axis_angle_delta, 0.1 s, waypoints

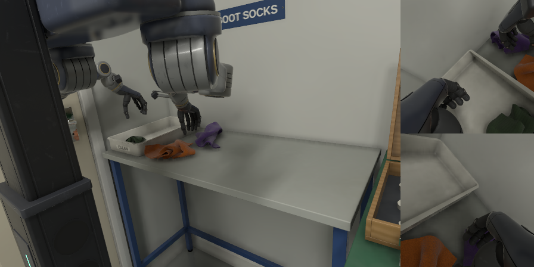R 538 264 72, -3 -1 -100, 94 34 -3, 39, tips 15 20 125, 21 74 125, 4 74 125, -12 75 122, -27 77 109. L 441 479 154, 0 0 -100, -99 17 0, 69, tips 15 -5 125, 21 -89 125, 4 -89 125, -13 -89 122, -28 -90 109. Base. Camera -247 -522 384, 71 64 -29, 64 -76 -11

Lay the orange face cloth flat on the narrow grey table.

right position: -0.1 0.1 -0.3; rotation: 0.30 0.90 0.32 0.1; gripper: 4.0; thumb: 0.0 0.0 -0.1; middle: 0.0 0.1 0.0; ring: 0.0 0.0 0.0; little: 0.0 0.0 0.0
left position: 0.0 0.0 0.0; rotation: 0.35 0.35 0.87 0.2; gripper: 6.8; thumb: 0.0 0.0 0.0; index: 0.0 0.1 0.0; ring: 0.0 0.1 0.0; little: 0.0 0.0 0.0
base: 0.0 0.0 0.0
